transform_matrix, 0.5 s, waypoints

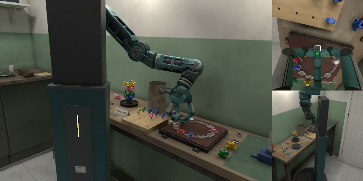R -91 -427 894, 0 0 -100, 56 -83 0, 14, tips 0 -16 137, 13 8 137, -12 7 136. Base. Camera -918 -278 1254, 96 5 -27, 6 -100 3
matrix: 0.826 0.564 -0.003 -0.091 0.564 -0.826 -0.001 -0.427 -0.003 -0.001 -1.000 0.894; gripper: 0.014; thumb: 0.000 -0.016 0.137; index: 0.013 0.008 0.137; middle: -0.012 0.007 0.136
base: 0.000 0.000 0.000

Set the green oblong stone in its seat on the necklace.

matrix: 0.825 0.565 -0.003 -0.091 0.565 -0.825 -0.001 -0.427 -0.003 -0.001 -1.000 0.879; gripper: 0.010; thumb: 0.000 -0.014 0.135; index: 0.012 0.005 0.135; middle: -0.012 0.005 0.136
